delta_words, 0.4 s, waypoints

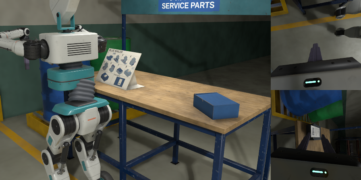R -608 396 2315, 32 48 82, 54 -80 26, 50. L -785 379 1984, 0 100 0, 70 0 -71, 0. Base. Camera 542, 0 26 96, 100 -1 0

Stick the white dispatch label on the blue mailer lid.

R right 5 down 32 away 16 tipaway 5 ccw 1 tipright 12 close 8 L right 0 B500500500
